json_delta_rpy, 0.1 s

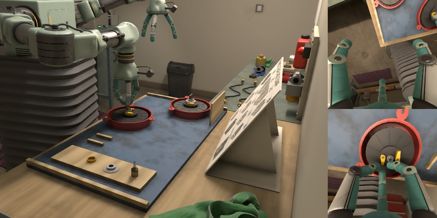R 444 -169 83, 0 0 -100, -55 -83 0, 15, tips 0 -15 146, 17 11 148, -10 6 146. L 491 108 289, 0 0 -100, 0 -100 0, 142, tips 0 82 147, 71 -41 147, -71 -41 147. Base. Camera 767 -1119 452, -18 91 -37, 98 20 3

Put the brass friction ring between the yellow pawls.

{"right": {"grip": 0.10}}
